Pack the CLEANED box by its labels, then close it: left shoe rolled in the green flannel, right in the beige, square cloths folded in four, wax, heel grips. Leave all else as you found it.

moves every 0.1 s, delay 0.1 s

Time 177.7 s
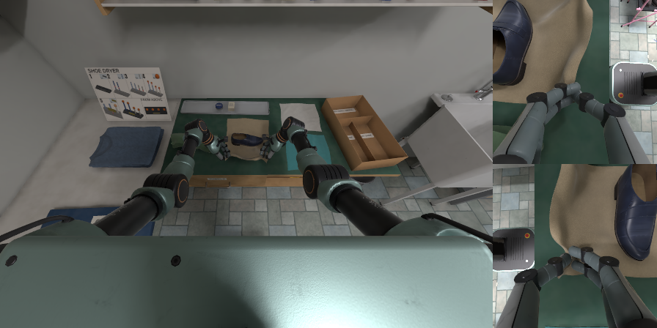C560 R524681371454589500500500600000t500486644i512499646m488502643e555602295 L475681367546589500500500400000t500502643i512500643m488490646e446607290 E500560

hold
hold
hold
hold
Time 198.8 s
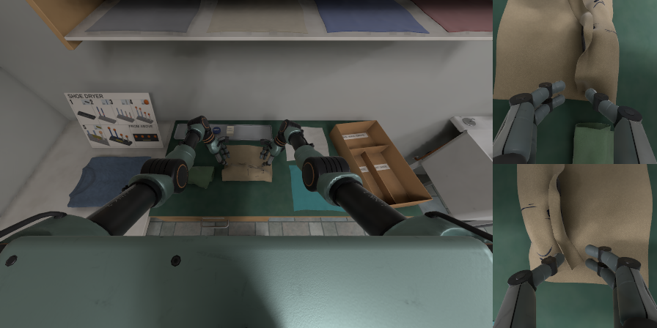C560 R524686363459590486500515599030t500476646i512523647m488523647e554598299 L474682362541589482500480402030t500524646i512478647m488477646e446599298 E500560

hold
hold
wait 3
L500498497
hold
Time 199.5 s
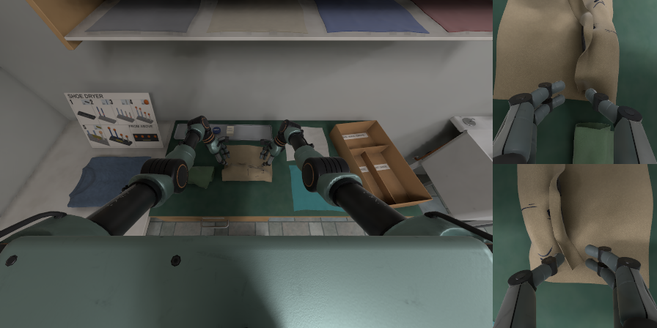C560 R524686363459590486500515599030t500476646i512523647m488523647e554598299 L474682362541589482500480402030t500524646i512477647m488477646e446599298 E500560

hold
hold
R500495499501500500500 L500496499501500500500
R501492500501500499500 L499493500502500501500
R501489501502500498500 L499490501503500502500
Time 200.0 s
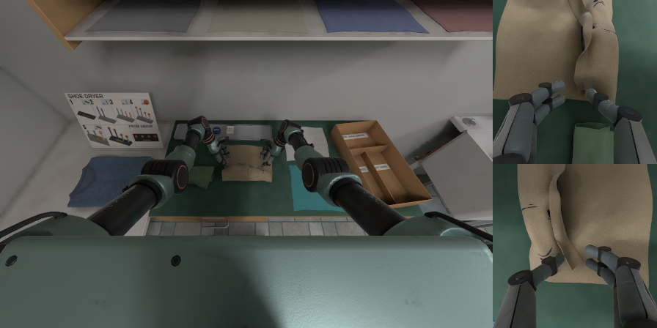C560 R524686363459590487500515599030t500476646i512523647m488523647e554598298 L474681362541590482500481402030t500524646i512477647m488477646e446600297 E500560

R501486501503500498500 L499488502504501502500
R502482502505499496500 L499486503505501504500
R502480502505499494500 L500485503506500506500
R500480502505499493500 L503484503507500507500
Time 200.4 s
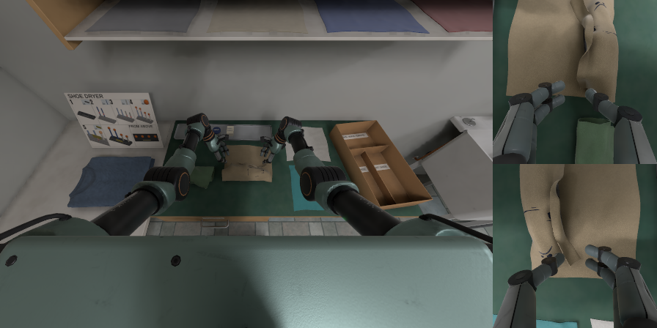C560 R525681364463592490500510599030t500476646i512523647m488524647e553604293 L473677363537592487500486401030t500524646i512477647m488477646e447604293 E500560

R500480502505500492500 L504485502507501508500
R500481501504500491500 L504487502506501509500
R500483501504500492500 L504489502505501508500
R500487500503499493500 L504492502504500507500
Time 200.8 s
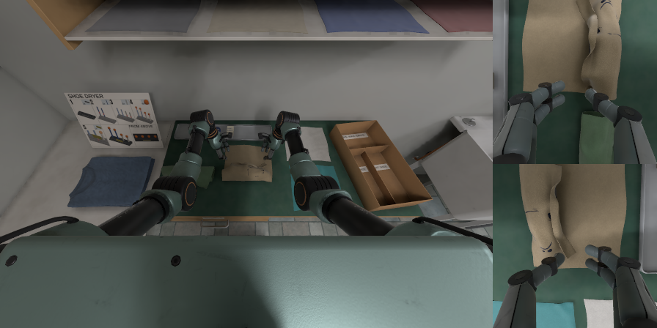C560 R525673366473596497500503600030t500476646i512523647m488524647e549607289 L474672365527596496500495400030t500524646i512477647m488477646e452608288 E500560

R500491500502499495500 L502494501503500505500
L501496499
R500498499 L500498499501500501500
L500499499
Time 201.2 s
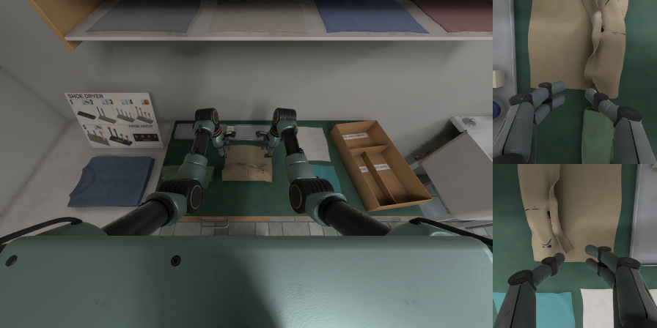C560 R525669367480598500500500600030t500476646i512523647m488524647e546608287 L475669366520598500500500400030t500524646i512477647m488477646e455608287 E500560

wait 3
L500499499
R500499499
hold
L500499499
R500499499
L500499499
B504500500
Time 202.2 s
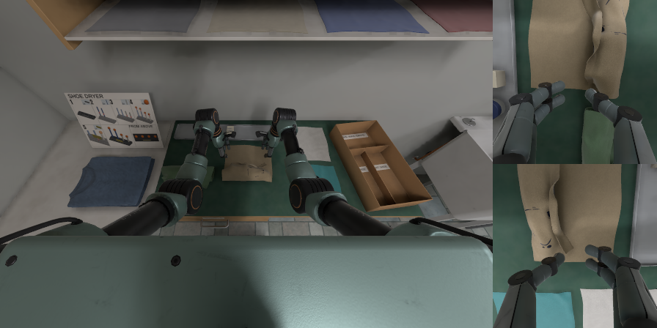C560 R525669367480598499500500600030t500476646i512523647m488524647e546608287 L475669366520598500501500400030t500524646i512477647m488477646e456608287 E500560

B514500500
B528501500
B539501500
B546501499
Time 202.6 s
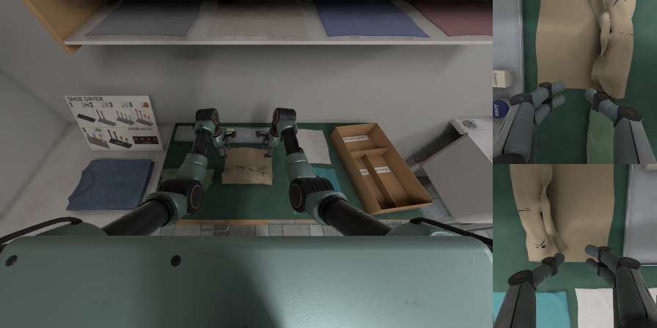C560 R525669368480598500500500600030t500476646i512523647m488524647e546607289 L475669368520598501501501400030t500524646i512477647m488477646e456608288 E500560

R500501503500500500500 B547501499
B541501500
B528500500
B513500500
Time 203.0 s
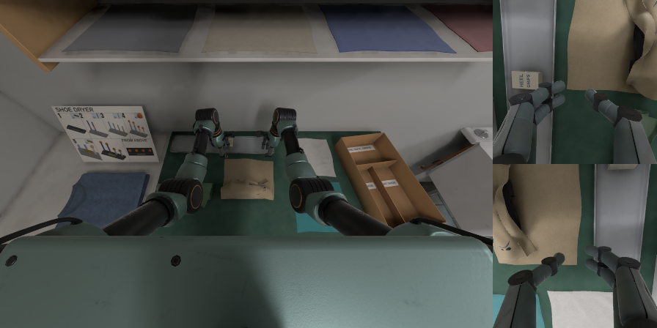C560 R525670366480598499500501600030t500476646i512523647m488524647e546607283 L475670365520598499501499400030t500524646i512477647m488477646e456608282 E500560

hold
hold
hold
hold
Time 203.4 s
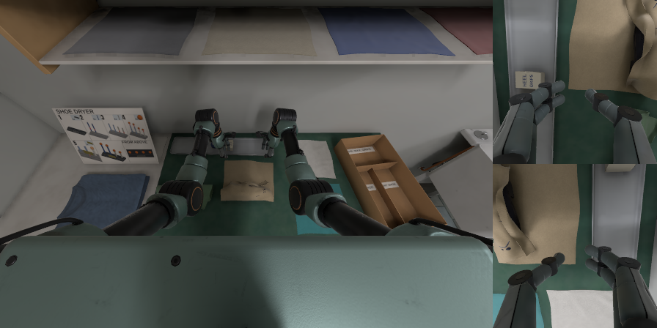C560 R525669367480598500500500600030t500476646i512523647m488524647e545608288 L475669366520598501501500400030t500524646i512477647m488477646e456609287 E500560

hold
L500501502
hold
hold
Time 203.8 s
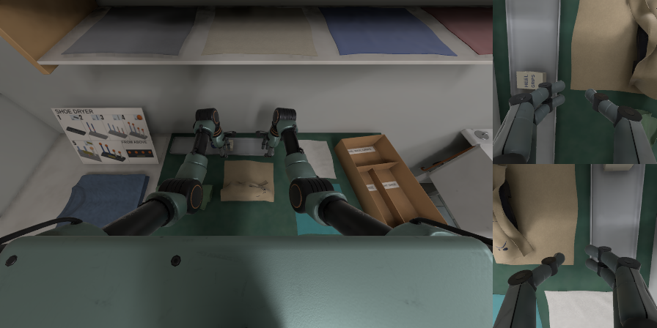C560 R525670366480598500500500600030t500476646i512523647m488524647e546607287 L475670366520598500501500400030t500524646i512477647m488477646e456608286 E500560

hold
hold
R500503499 L500502499
R500506499 L500506499
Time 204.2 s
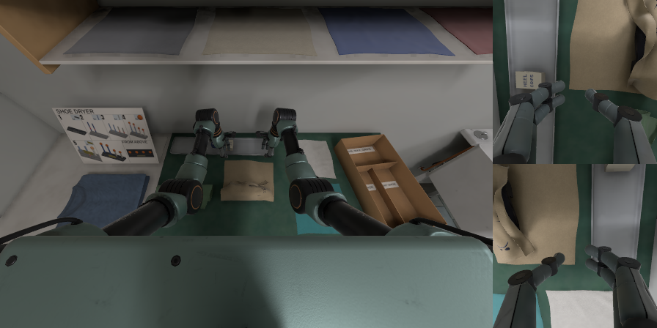C560 R525669367480598500500500600030t500476646i512523647m488524647e546608288 L475669367520598500501500400030t500524646i512477647m488477646e456608287 E500560

R500510497500500499500 L500510497500500501500
R500512496500500498500 L500513496500500502500
R499516495500500497500 L500516495500500502500
R499518495501500497500 L500517496500500502500
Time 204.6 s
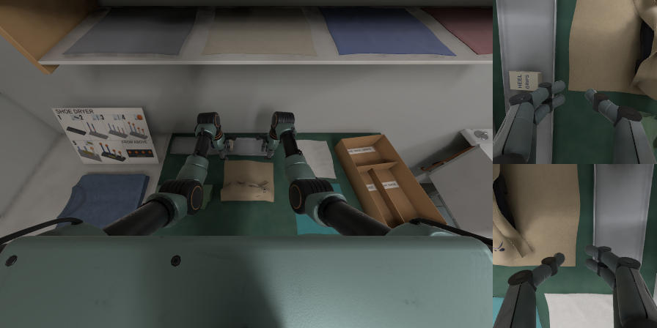C560 R525674366482598499500500600030t500476646i512523647m488524647e546608287 L475674366518598500501500400030t500524646i512477647m488477646e456608286 E500560

R499518495501500497500 L501518496500500503500
R499518495500500496500 L502518496501500505500
R499516496500500495500 L502516496501500505500
R500514496500500495500 L502514496500500505500
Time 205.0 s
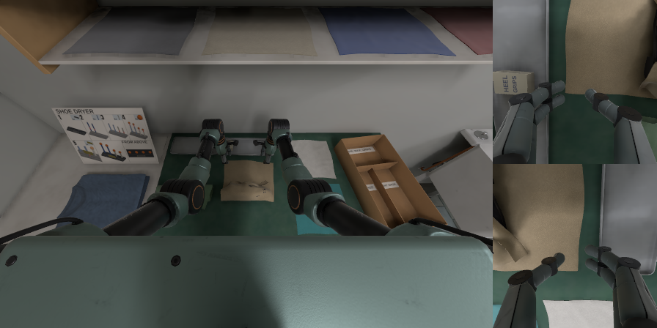C560 R525682364487599500499500600030t500476646i512523647m488524647e544608287 L476682364513599500500500400030t500524646i512477647m488477646e457608287 E500560

R500512496501500495500 L501512497500499505500
R499510497501499496500 L501510497500500504500
R499507497500500497500 L501507497500500503500
R500504498500500498500 L501504498500500502500
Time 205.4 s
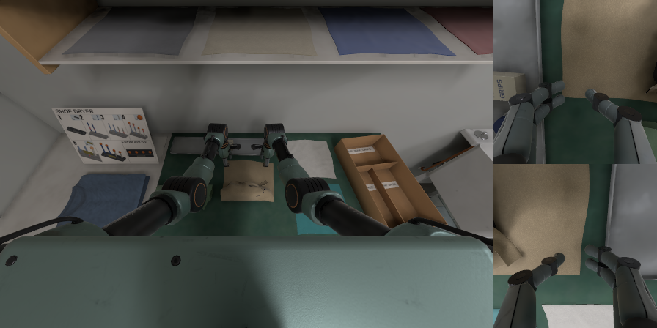C560 R525688363493600500499500600030t500476646i512523647m488524647e543607288 L476688364507600500501500400030t500524646i512477647m488477646e459606288 E500560

R500502498 L501502498
R500500498500500499500 L500500498501500501500
hold
hold
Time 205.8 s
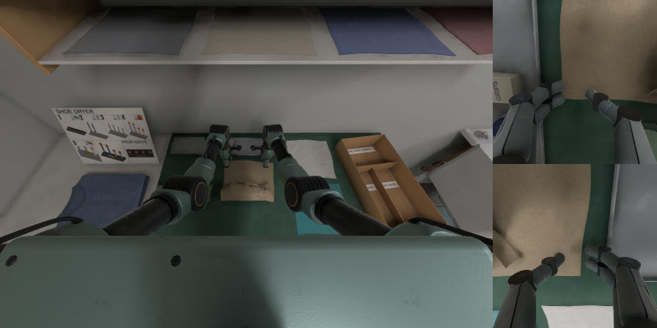C560 R525689363495600500499500600030t500476646i512523647m488524647e542606288 L476689363505600500501500400030t500524646i512477647m488477646e459606288 E500560

R501500498 L500499500
R502501498500500499500 L501501501500500501500
R504502497500500498500 L502502501500500502500
R505503497500500498500 L503503501500500502500
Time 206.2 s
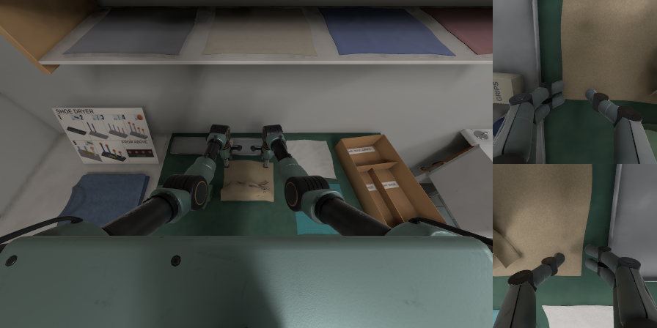C560 R525689363496600500499500600030t500476646i512523647m488524647e542606289 L476689364504600500501500400030t500524646i512477647m488477646e459605289 E500560

R505503496500500498500 L504503502500500502500
R505503496501500497500 L503503501500500502500
R503503496 L502502501500500502500
R501503497500500499500 L500502500
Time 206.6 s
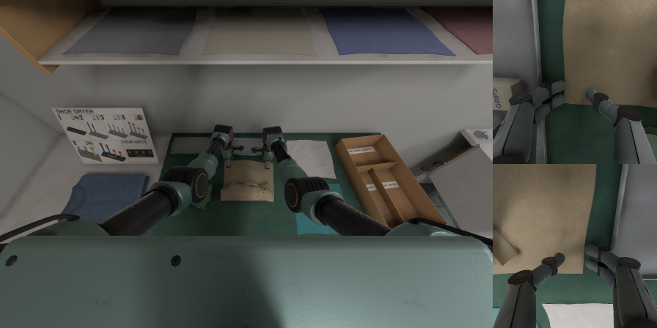C560 R527691362500600500499500600030t500476646i512523647m488524647e542606288 L477691365501600500501500400030t500524646i512477647m488477646e460601293 E500560

R501502499 L500502499
R501502499 L500502498
R500502498 L500501498
R500501498 L499501498
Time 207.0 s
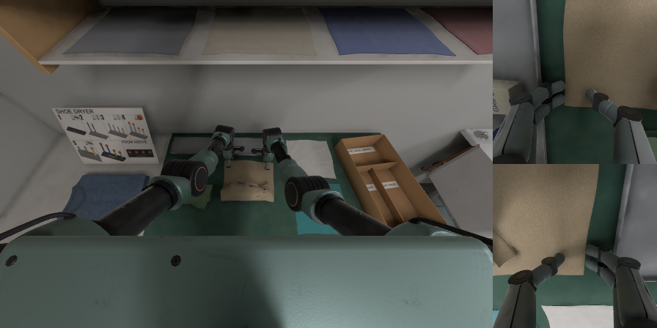C560 R528693362500600500499500600030t500476646i512523647m488524647e542606288 L478693365500600500501500400030t500524646i512477647m488477646e460598296 E500560

R500501499
L499501497
hold
R500500499
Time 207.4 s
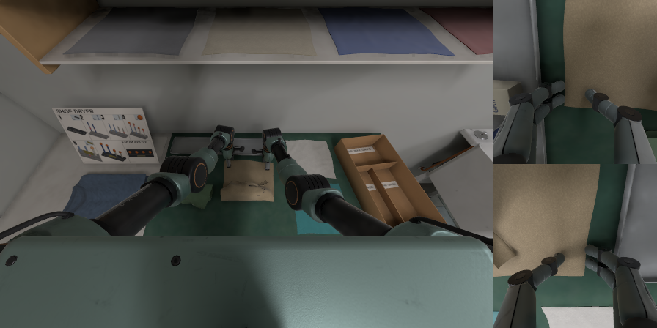C560 R528693362500600500499500600030t500476646i512523647m488523647e543605290 L478693366500600500501500400030t500524646i512477647m488477646e460596298 E500560

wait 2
R500500498t500506500i500494500m500494500 L499501497t500495500i500505500m500505500
L499501496
R500500497 Lt500495500i500505500m500505500
Rt500507500i500494500m500494500 L499501497t500494500i500505500m500505500
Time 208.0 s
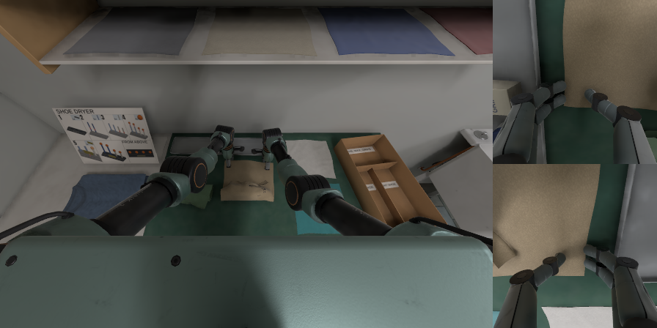C560 R528693362500600500499500600024t500478646i512519647m488520647e543606289 L478693366501600499501499400025t500522646i512480647m488480647e460596298 E500560

R500501498t500507500i500494500m500494500 L499501497t500494500i500505500m500505500
R500501498i500494500m500494500 Lt500499500i500505500m500505500
R500501498t500508499i500494500m500494500 L499502497i500505500m500505500
R500501498t500508499i500494500m500494500 Li500505500m500505500
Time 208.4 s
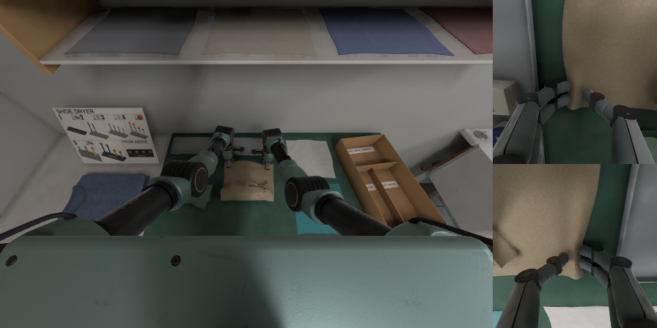C560 R528693362500600500499500600013t500483647i512513647m488513647e542606289 L478693365501600499501499400016t500519646i512486647m488486647e460598297 E500560

R500501498t500508499i500494500m500494500 L499501497i500505500m500505500
R500501497t500507499i500493499m500494499 L499501496i500506500m500505500
Rt500507499i500493499m500493499 L499501495i500506500m500505500
R500501496t500508499i500493499m500493499 Li500506500m500505500
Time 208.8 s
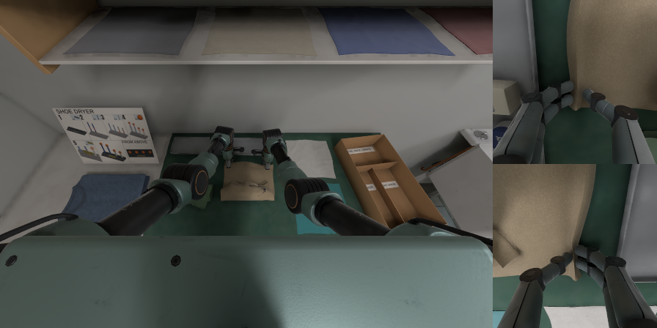C560 R528693361500600500499500600002t500488647i512507647m488508647e542607287 L478693365501600500501500400012t500520646i512491647m488491647e460600294 E500560

Rt500504498i500498499m500497499 Lt500501500i500506500m500506500
Rt500514493i500490495m500489495 L500502496i500506500m500506500
Rt500523488i500482491m500481491 Lt500498499i500502499m500501499
Rt500529483i500477488m500477488 Lt500488496i500508496m500506496
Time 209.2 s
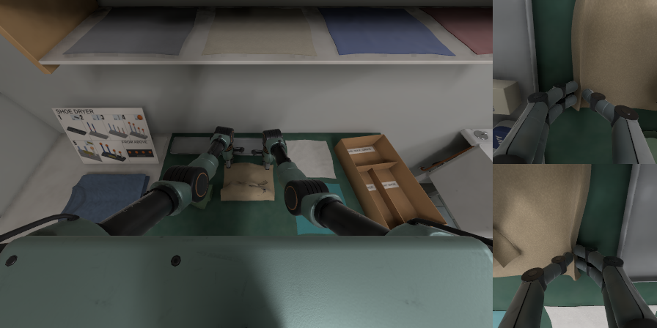C560 R528693361500600500499500600000t500490647i512506647m488508648e542608287 L478693364501600500501500400006t500520646i512497647m488497647e460601294 E500560

Rt500528484 Lt500478491i500514492m500512493
Lt500474488i500518490m500517491
L499500498m500515492
Lt500478489
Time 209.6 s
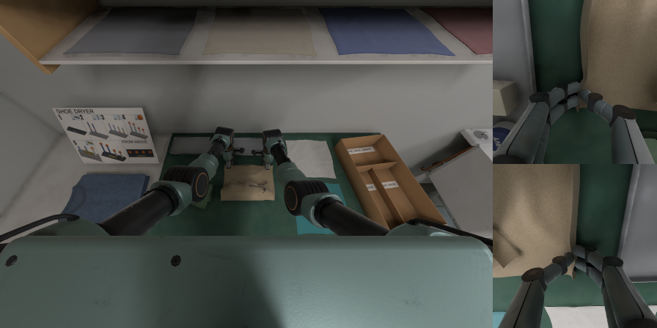C560 R528693361500600501499499600000t500491646i512505647m488507647e542608287 L478693364500600500501500400000t500515644i512500645m488500644e461601294 E500560

hold
hold
R500500497500500501500 L499499498501500499500
R501498497500500502500 L499497498500500497500
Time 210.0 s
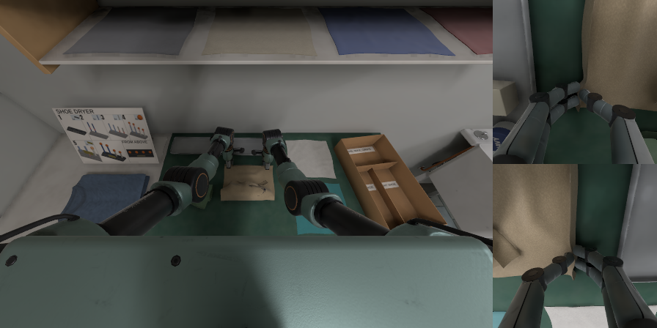C560 R528693361500600500499500600000t500491646i512505647m488507647e542608286 L478693364501600500501500400000t500514644i512500645m488501644e460601293 E500560

R501496497500500504500 L498495498500500495500
R501493498500500506500 L498492498500500493500m500515492
R501490498500500508500 L498490496501500492500
R502489497500500509500 L498488496500500491500
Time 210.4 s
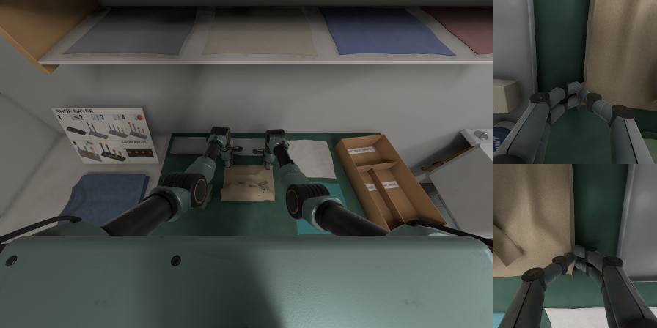C560 R527691360493600500499500600000t500491646i512505647m488507647e543609284 L478691363509600500501500400000t500513644i512501645m488501644e459604290 E500560

R502487495500500509500 L498487494500500490500t500479489
R501485494500499509500 L498485494500501489500
R501484492500499510500 L498484491500501489500
R501483490500500510500 L498482490500500489500
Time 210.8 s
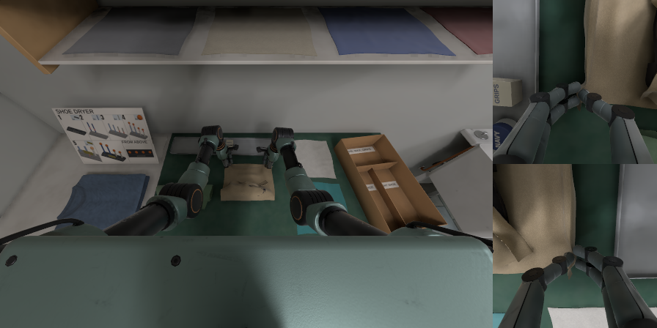C560 R527686358480598500499499600000t500491646i512505647m488507647e547613281 L478686361523597500501500400000t500513644i512501645m488501645e456610284 E500560

R500483488500500510500 L497483487500500490500
R500483487500500509500 L498483486500500491500
R500485485500500508500 L498484485501500492500
R500486485500500507500 L498485484501500493500
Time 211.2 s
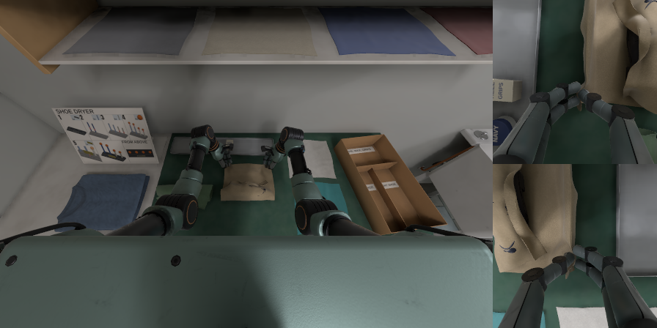C560 R527679354467595501499499600000t500491646i512505647m488507647e550617275 L477679357535594501501500400000t500513644i512501645m488501645e452615278 E500560

R500487483500500506500 L498486483501500494500
R500487483501500505500 L498486483500500495500
R499488483501500504500 L498487482501500496500
R499489483501500504500 L499488482501500496500
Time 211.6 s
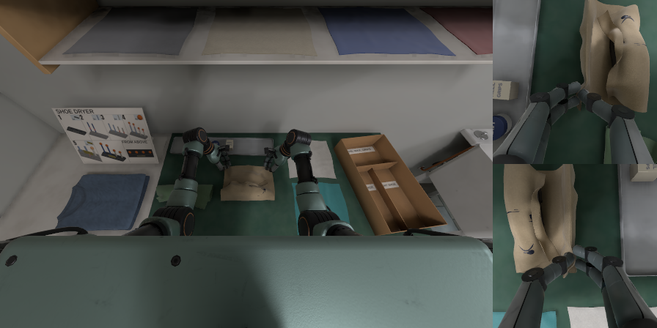C560 R527674348460592502499498600000t500491646i512505647m488506647e552620268 L477674350543590502501502400000t500513644i512501645m488501645e450619270 E500560

R499490483501500504500 L499488482501501496500
R499491481501499504500 L498489482501501496500
R499492481501499503500 L498491480501500497500
R499494480501500502500 L498494479501500497500
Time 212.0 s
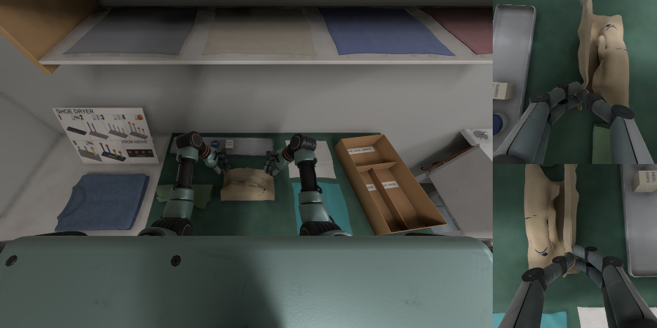C560 R526670341455589503499496600000t500491646i512505647m488506647e553623260 L476669343547588504501504400000t500513644i512501645m488501645e448622262 E500560

R499496480501500502500 L498495478502500498500
R499497479502500502500 L498496478502500498500
R499498480502500501500 L499497479502500498500
R499499480502500501500 L499498479502501498500
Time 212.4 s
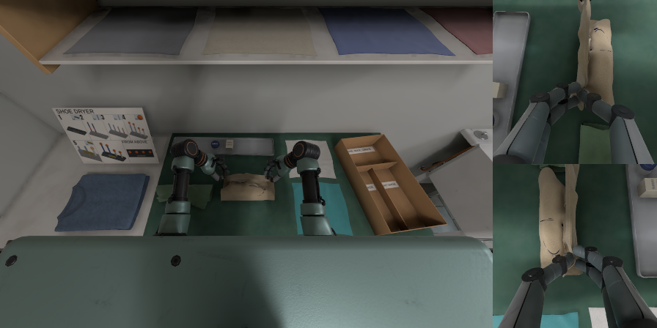C560 R526669333453588505499494600000t500491646i512505647m488506647e553625252 L476668335550586506502506400000t500513644i512501645m488501645e447625253 E500560

R499500481502500501500 L498499479502501499500
R499502480502500501500 L498501480502500499500
R499504481502500502500 L499502480502500499500
R499506481503499502500 L499504481503500499500
